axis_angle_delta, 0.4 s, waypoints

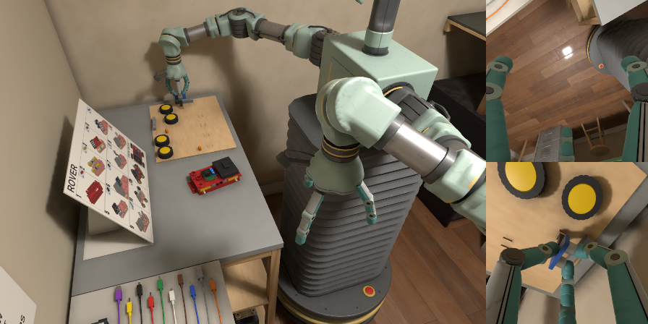R 507 -579 67, 0 0 -100, -2 -100 0, 20, tips 0 -21 146, 13 9 145, -14 10 145. L 332 368 313, 0 0 -100, 0 -100 0, 142, tips 0 82 147, 71 -41 147, -71 -41 147. Base. Camera 596 734 825, -20 -72 -67, -96 28 -2

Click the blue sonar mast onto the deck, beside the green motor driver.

right position: 0.1 0.5 3.0; rotation: -0.04 -0.15 0.99 0.5; gripper: 0.0; thumb: 0.0 1.5 -0.7; index: -1.2 -1.2 -0.8; middle: 1.2 -1.0 -0.8
left position: 0.0 0.0 0.0
base: 0.0 0.0 0.0
